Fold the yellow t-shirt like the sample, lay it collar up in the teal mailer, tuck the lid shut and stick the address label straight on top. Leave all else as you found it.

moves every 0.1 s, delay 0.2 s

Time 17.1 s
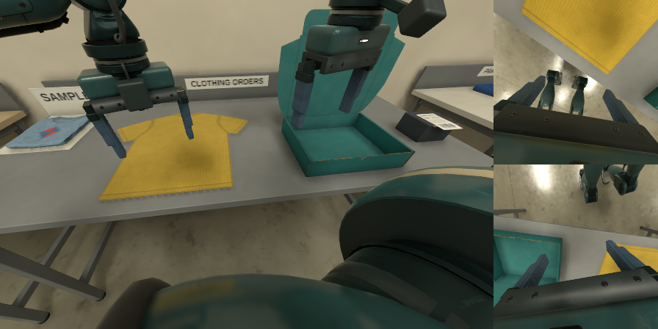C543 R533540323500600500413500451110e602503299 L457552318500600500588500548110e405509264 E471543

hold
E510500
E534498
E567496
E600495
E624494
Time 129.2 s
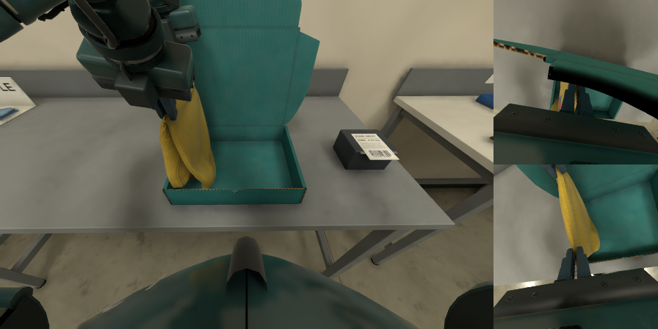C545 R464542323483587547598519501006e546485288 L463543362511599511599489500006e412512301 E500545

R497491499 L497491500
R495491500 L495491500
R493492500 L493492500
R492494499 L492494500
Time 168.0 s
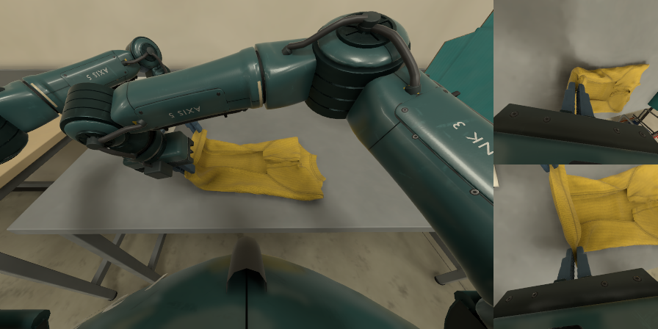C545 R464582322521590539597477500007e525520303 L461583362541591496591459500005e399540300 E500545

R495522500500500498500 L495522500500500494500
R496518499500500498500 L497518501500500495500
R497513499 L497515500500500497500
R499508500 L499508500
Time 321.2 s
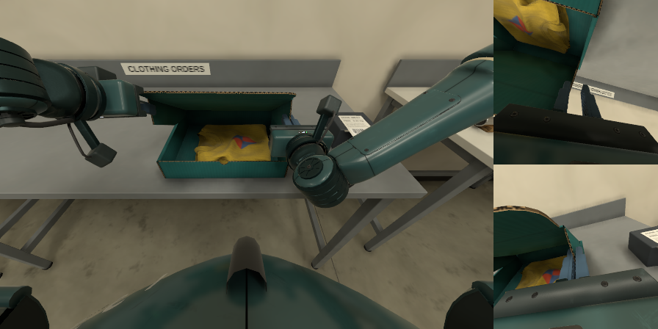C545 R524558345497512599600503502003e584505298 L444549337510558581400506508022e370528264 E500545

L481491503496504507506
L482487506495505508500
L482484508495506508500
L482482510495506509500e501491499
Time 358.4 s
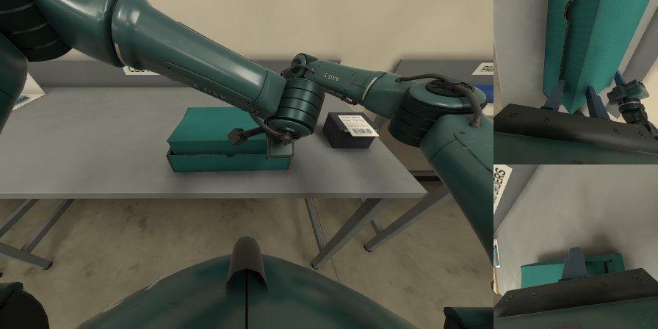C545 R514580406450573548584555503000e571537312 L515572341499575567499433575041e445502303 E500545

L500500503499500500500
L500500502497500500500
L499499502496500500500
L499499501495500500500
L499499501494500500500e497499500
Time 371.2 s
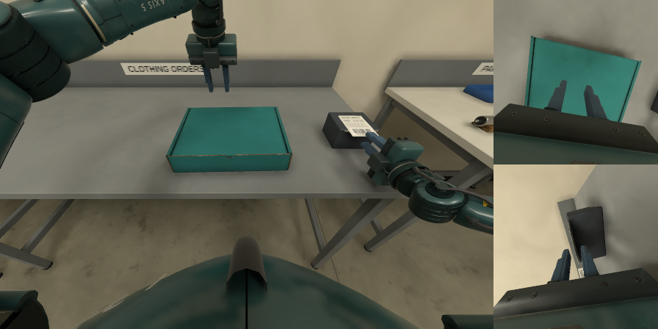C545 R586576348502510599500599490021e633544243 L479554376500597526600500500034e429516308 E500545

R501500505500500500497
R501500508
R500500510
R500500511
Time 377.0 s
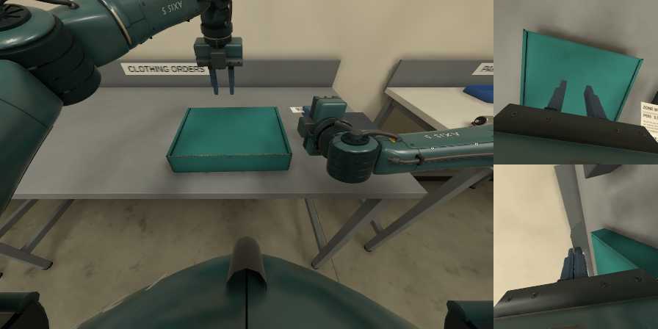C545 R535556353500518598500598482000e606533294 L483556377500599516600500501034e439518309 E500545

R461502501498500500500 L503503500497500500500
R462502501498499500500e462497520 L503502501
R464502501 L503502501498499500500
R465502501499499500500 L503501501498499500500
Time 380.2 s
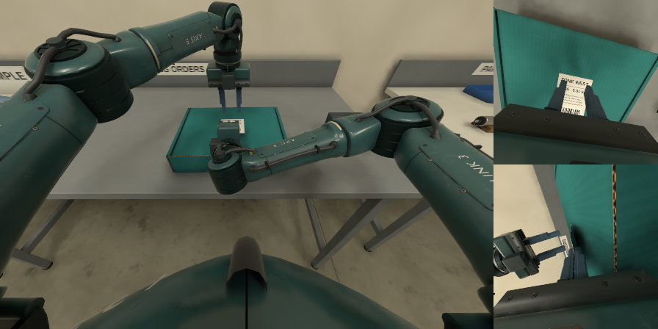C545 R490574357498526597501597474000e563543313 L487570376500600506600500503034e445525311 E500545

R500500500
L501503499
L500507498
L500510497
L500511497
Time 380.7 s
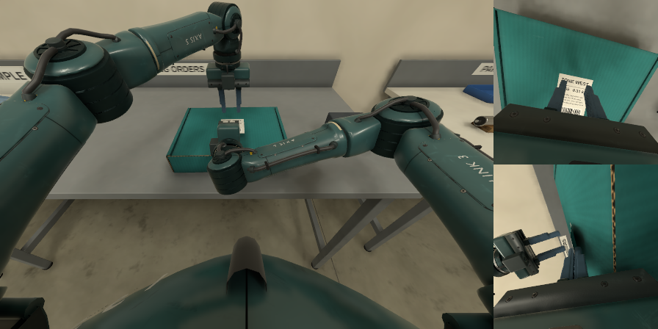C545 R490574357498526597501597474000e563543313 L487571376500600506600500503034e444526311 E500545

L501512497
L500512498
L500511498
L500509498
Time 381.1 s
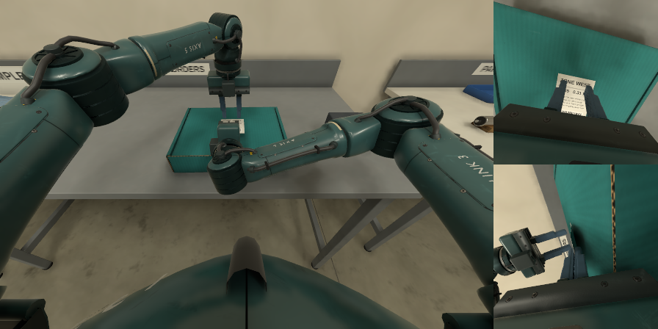C545 R490574357498526597501597474000e563543313 L487576375500600506600500503034e441528312 E500545

L500507499
L500505500
L500505500
L500506500
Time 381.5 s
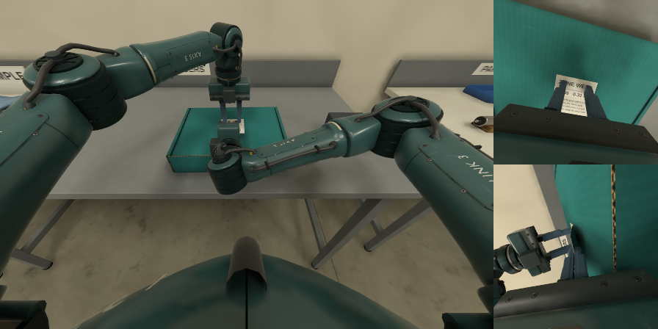C545 R490574357498526597501597474000e563543313 L487579374500600507600500503034e440529312 E500545

hold
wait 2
R500500500500500500513
hold
hold
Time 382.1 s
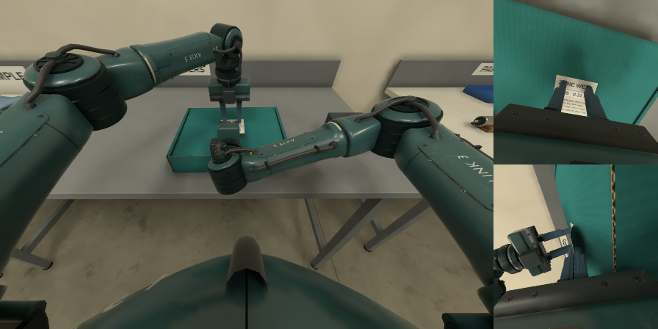C545 R490574357498526597501597474001e563543313 L487579374500600507600500503034e440529312 E500545

hold
hold
R500499500
hold
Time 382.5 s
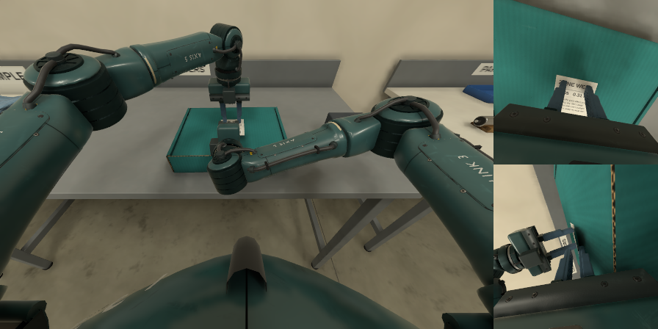C545 R490574357498525597501597475013e563543313 L487579374500600507600500503034e440529312 E500545

R500499498
R500500497
R500500496e499495501
R500500496e499495501
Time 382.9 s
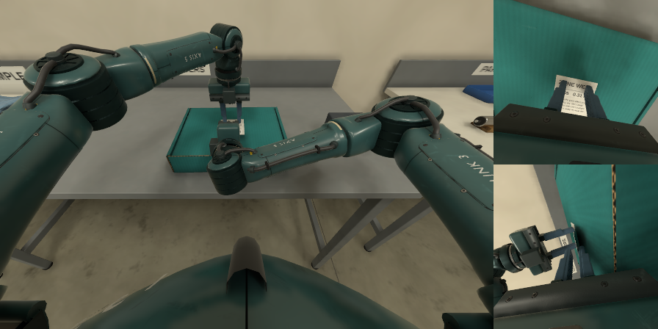C545 R490574356498525597501597475013e563543313 L487579374500600507600500503034e440529312 E500545

R501499495e500498500
R501498495
R500498494
R500498493
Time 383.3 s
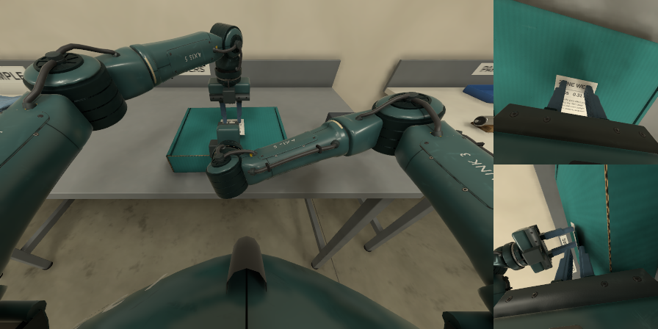C545 R490573353498525597501597475013e563542313 L487579374500600507600500503034e440529312 E500545

R500498492
R501497492499500500500
R502496491
R507494490498500500503
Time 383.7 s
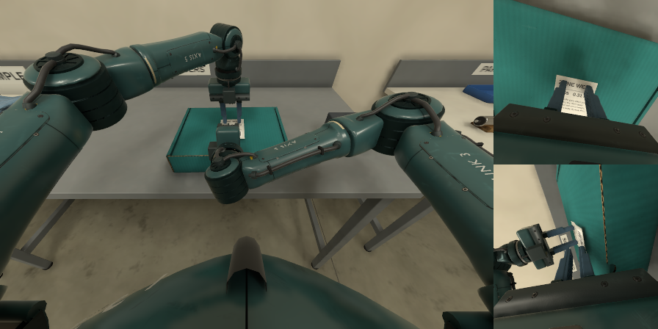C545 R490572350498526597501597474013e562542313 L487579374500600507600500503034e440529312 E500545

R513492489497500500500
R519489490497500500505
R522489492497500500500
R526488495496501500506
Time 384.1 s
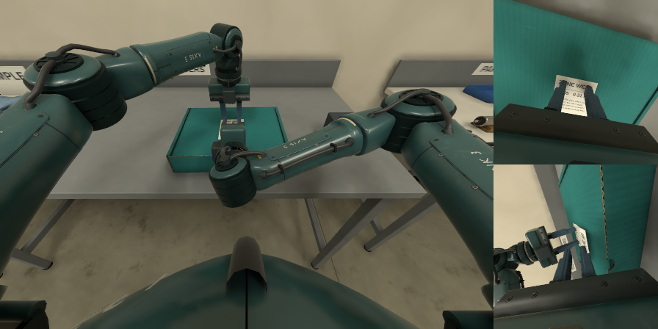C545 R495568345497529596501596471021e567540312 L487579374500600507600500503034e440529312 E500545

R531488499494501499500e531488491
R535487501493501499509e538486488 Le498500499
R539486502493501500500
R542486502493502500510 L500506500500500500500
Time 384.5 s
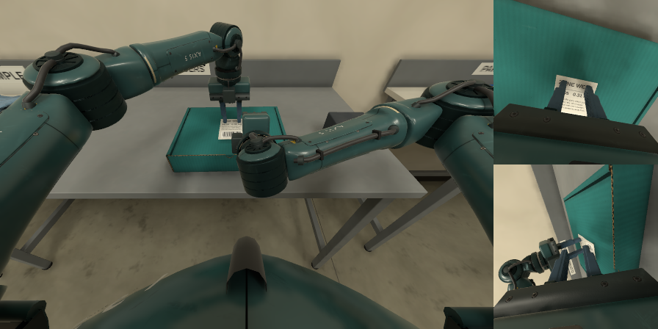C545 R508562344498536593501593464036e580535309 L487578374500600507600500503034e440528312 E500545

R543488502494502499500
R541488502494501499509
R540489502494501500500
R537491501495501500507
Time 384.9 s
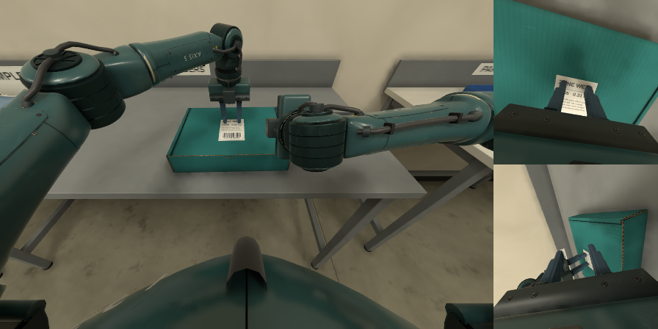C545 R525557344500545589500589455054e599533299 L487578374500600507600500503034e440528312 E500545

R535492502496500500500
R533493502496500500506e530496469
R532493502496500500500
R529494501496500499505
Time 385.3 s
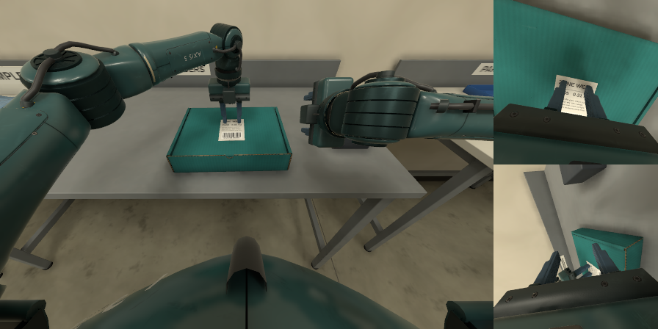C545 R540554344500551586500586449067e613532287 L487578374500600507600500503034e440528312 E500545

R528494501497501499500
R525495501497501500505
R523496502497500500500
R520498502498500500503
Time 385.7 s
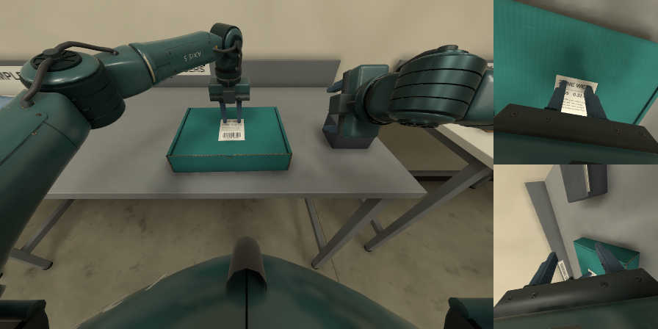C545 R552551343500555584500584445077e622532276 L487578374500600507600500503034e440528312 E500545

R517498501498500500500
R512499501
R506499501
hold
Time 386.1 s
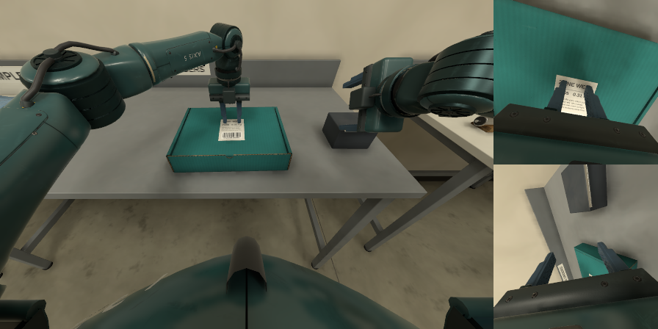C545 R559550344500557582500582443080e625533269 L487578374500600507600500503034e440528312 E500545

hold
hold
hold
R500501501
R500501502
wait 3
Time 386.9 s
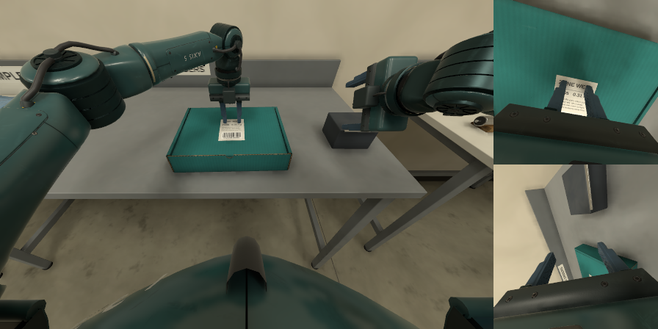C545 R559550344500557582500582443080e626533269 L487578374500600507600500503034e440528312 E500545

L500508500
L500509500
L500510500
L500509500
L500504500
L500499499
L500495496496500500500
L501491491494500500500
L502493483495500500500
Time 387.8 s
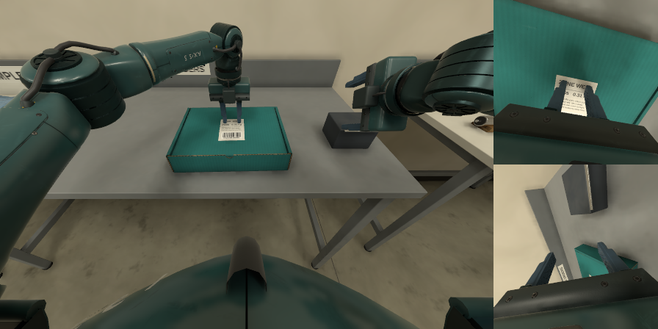C545 R559550344500557582500582443080e626533269 L487578374500600506600500503034e440528312 E500545

L501498477
L500503480
L500507487
R500501500 L500511493
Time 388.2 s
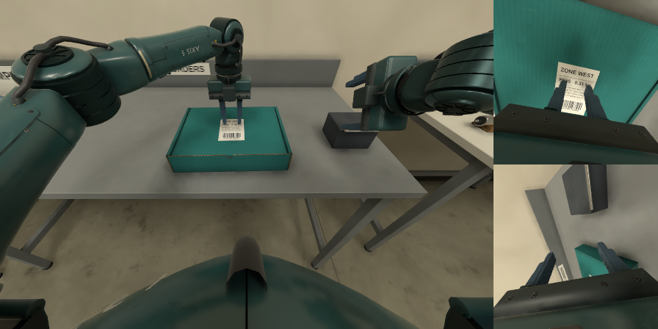C545 R559550344500557582500582443080e626533269 L488576367500600501600500503034e435526311 E500545

L500512498
L500508500
hold
hold
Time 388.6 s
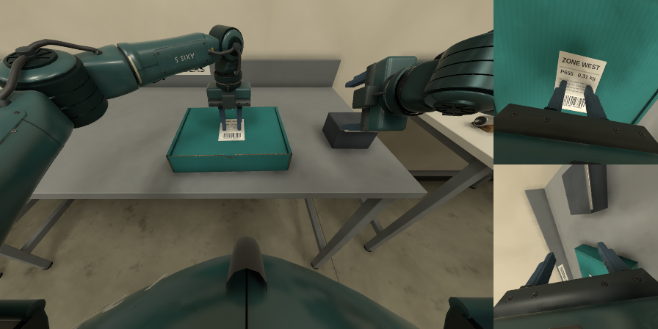C545 R559550344500557582500582443080e626533269 L488579364500600501600500503034e433527312 E500545

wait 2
L500503500
L500498500
L500493497
L500490492
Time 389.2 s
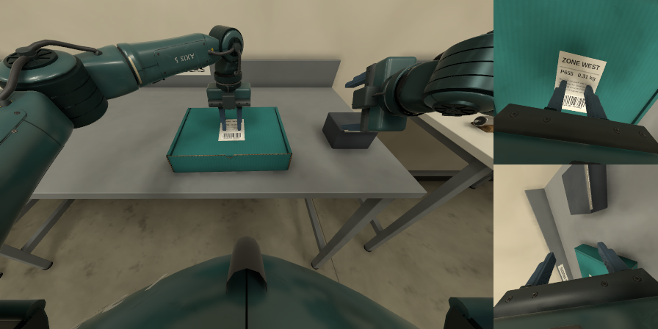C545 R559550344500557582500582443080e626533269 L488579364500600501600500503034e433527311 E500545

L501493484
L501498478
L501503480
L500507487
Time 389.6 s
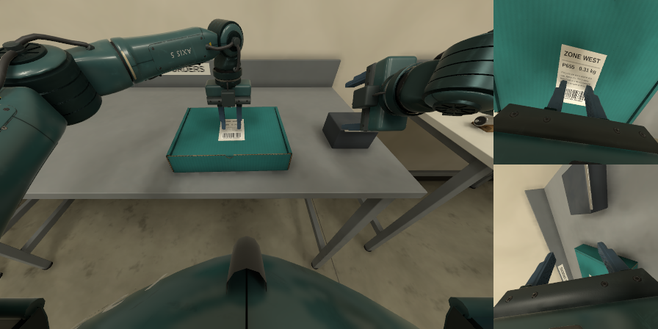C545 R559550344500557582500582443080e626533269 L488576359500600501600500503034e429525310 E500545

L500511495
L500512499
L500508500
L500506500500500500500
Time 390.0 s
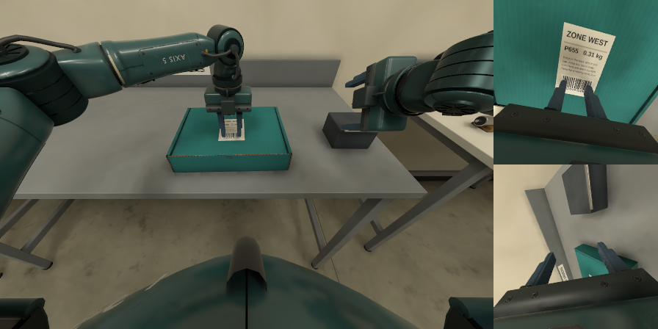C545 R559550344500557582500582443080e626533269 L488579355500600501600500503034e427526310 E500545

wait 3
L500505500
L500503500
L500502500
L500501499
hold
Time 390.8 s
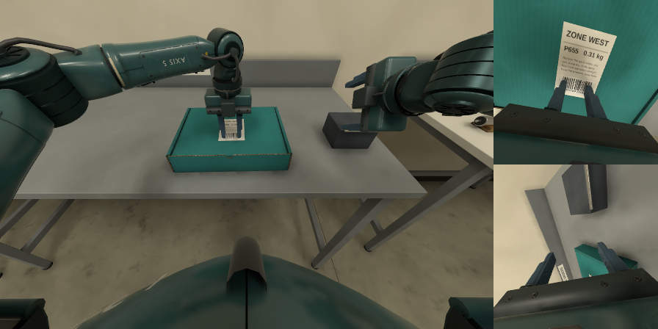C545 R559550344500557582500582443080e626533269 L488579355500600501600500503034e427526310 E500545

L500501497
L500501496
L500501497
L500501498
hold
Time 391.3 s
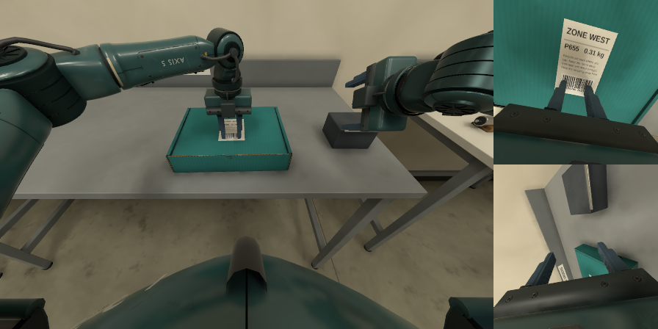C545 R559550344500557582500582443080e626533269 L488579354500600501600500503034e426526310 E500545

hold
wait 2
L500493500
L500485499
L500478499501500500500
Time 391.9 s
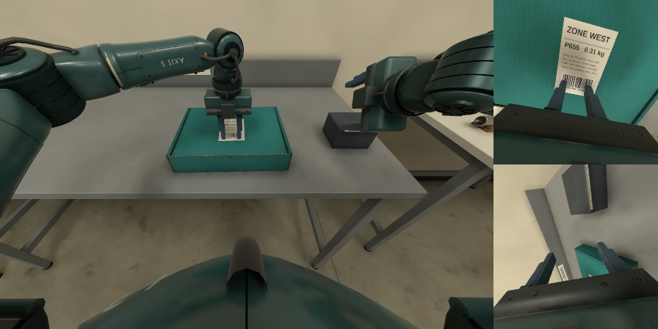C545 R559550344500557582500582443080e626533269 L488578353500600501600500503034e426526310 E500545

L498477498502501500511
L491475497503501500500
L484473495505501500528e483483491
L475473493506501500500e474483487
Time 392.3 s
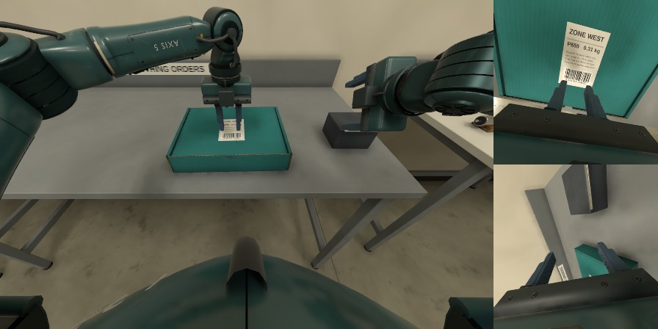C545 R559550344500557582500582443080e625533269 L487569352500600503600500502043e424521308 E500545

L469474491506501500522
L465476491506501500500
L464479491505501500513
L464482491504501500500
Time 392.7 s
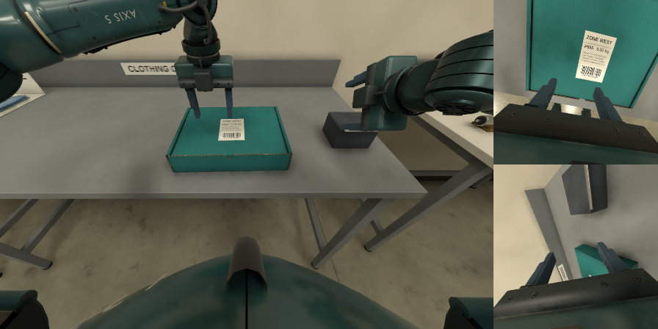C545 R559550344500557582500582443080e626533269 L475557349500599513600500500074e412515302 E500545

L464484491504500500507
L464486492504500501500
L463488492504500501505
L464489492503500500500
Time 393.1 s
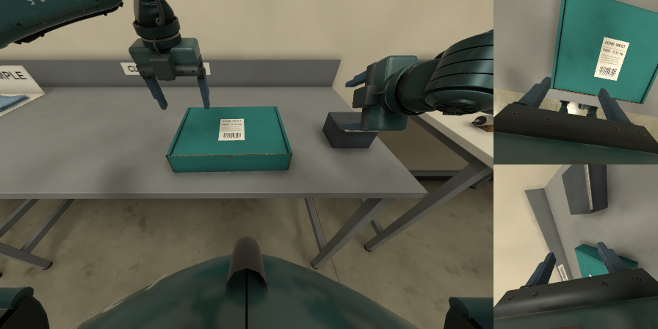C545 R559550344500557582500582443080e626533269 L459550346500598519600500500090e399515294 E500545

L466491493503500500504e476501479
L469494494502500500500e479501480
L472496495502500500500
L476498495502500500500
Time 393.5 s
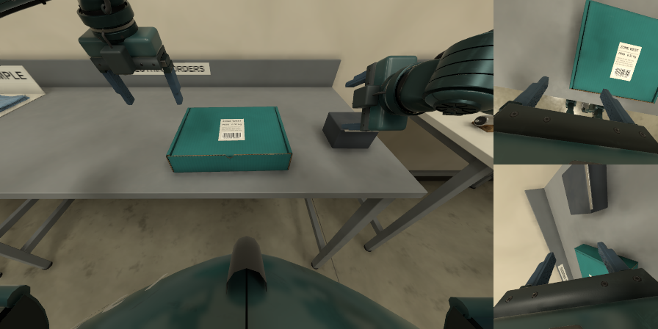C545 R559550344500557582500582443080e626533269 L445546343501597524600499500099e388516286 E500545

L481499496
L489500498
hold
hold
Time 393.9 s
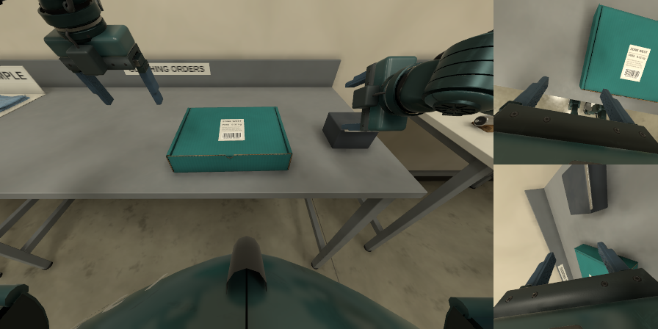C545 R559550344500557582500582443080e626533269 L437546341501597525600499499099e383518281 E500545

L500500500
hold
hold
hold
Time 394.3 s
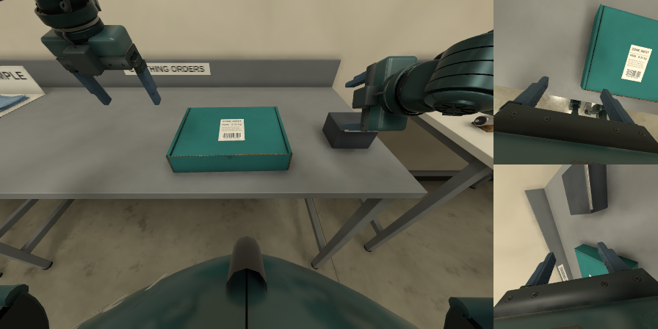C545 R559550344500557582500582443080e626533269 L437546341501597525600499499099e383518281 E500545

hold
hold
hold
hold
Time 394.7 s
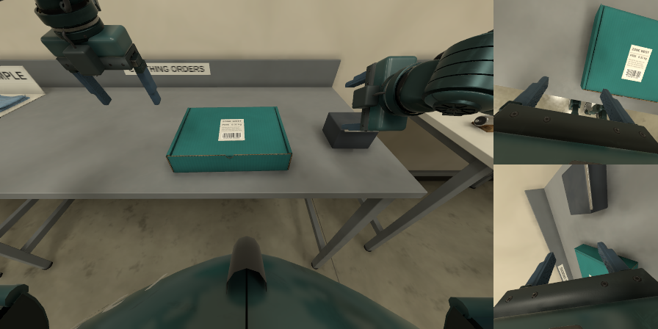C545 R559550344500557582500582443080e625533269 L437546341501597525600499500099e383518281 E500545

done
